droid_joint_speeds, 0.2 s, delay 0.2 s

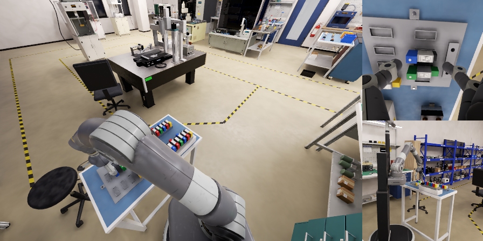R joints -61 42 -5 87 -12 59 1, 388 527 88, 0 0 -100, 78 62 0, 82, tips 0 -54 176, 30 125 157, 0 51 178, -30 125 157. Torso joints 794. Base. Camera 20 146 809, 69 -10 -72, -14 -99 0

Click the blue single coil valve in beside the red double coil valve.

[0.01, 0.08, 0.01, 0.03, 0.04, -0.13, 0.04, 0.46, 0.000, 0.000, 0.000, 0.000, 0.000, 0.000, 0.000, 0.000, 0.000, 0.000, 0.000, 0.000, 0.000, 0.000, 0.000, 0.00]
